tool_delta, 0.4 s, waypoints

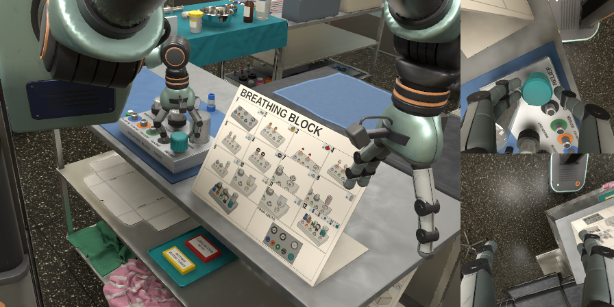R 227 374 511, 0 100 0, -35 0 94, 126, tips 0 -75 146, 12 74 147, -12 74 147. L -102 640 1159, 3 100 -1, -98 3 -22, 52, tips 0 35 145, 12 -33 147, -12 -34 147. Base. Camera 736, 3 51 86, 100 -6 0

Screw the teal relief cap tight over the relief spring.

R499501500500500500500t500500500i500500500m500500500 L501501500500500491498t500498500i500502500m500502500 B499500500
